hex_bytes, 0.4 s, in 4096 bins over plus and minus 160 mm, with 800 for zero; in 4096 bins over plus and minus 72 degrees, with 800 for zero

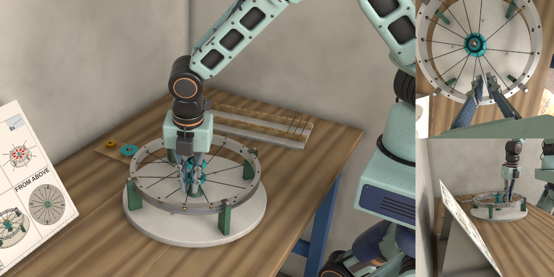R -22 644 876, 2 99 16, 99 0 -14, 12. Base. Camera 752, 2 51 86, 100 -3 0

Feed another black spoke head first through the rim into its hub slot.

9098CA6B08027EE81DE9B800800800
